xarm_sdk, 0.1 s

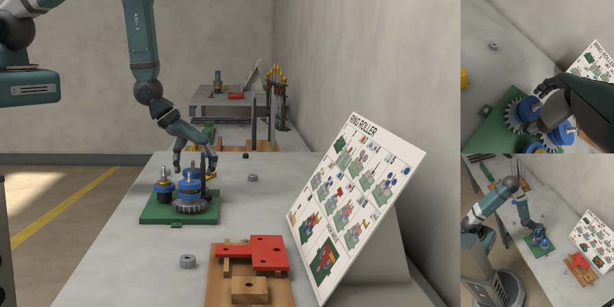R 367 -340 91, 1 2 -100, 62 -78 -1, 69, tips 15 4 124, 24 88 126, 6 88 125. Base. Camera -470 -1297 437, 69 68 -23, 70 -71 1
arm.set_servo_cartesian([367.4, -339.6, 91.1, -179.4, -1.2, 38.5])
arm.set_gripper_position(611)
arm.move_thumb(14.9, 4.1, 124.5)
arm.move_index(24.5, 88.1, 125.5)
arm.move_middle(6.1, 88.0, 125.4)
base.move(0.0, 0.0, 0.0)

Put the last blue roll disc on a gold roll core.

arm.set_servo_cartesian([367.4, -339.7, 99.0, -179.4, -1.2, 38.5])
arm.set_gripper_position(604)
arm.move_thumb(15.0, 4.7, 124.4)
arm.move_index(23.5, 88.4, 125.6)
